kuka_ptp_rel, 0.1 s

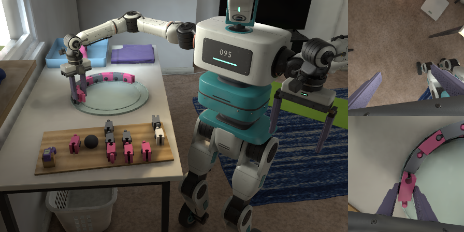R joints 72 91 -81 79 -88 81 83, 352 -632 70, 0 0 -100, -100 8 0, 38. L joints 2 119 15 122 124 -89 35, 319 353 276, 0 0 -100, 0 -100 0, 128. Torso joints 371. Base. Camera 1151 555 821, -67 -52 -53, -63 78 3

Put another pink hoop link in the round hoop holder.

R: PTP_REL {A1 -1.06, A2 -0.39, A3 -0.77, A4 -0.56, A5 0.37, A6 -1.79, A7 -0.26}
R: GRIP(0.0)
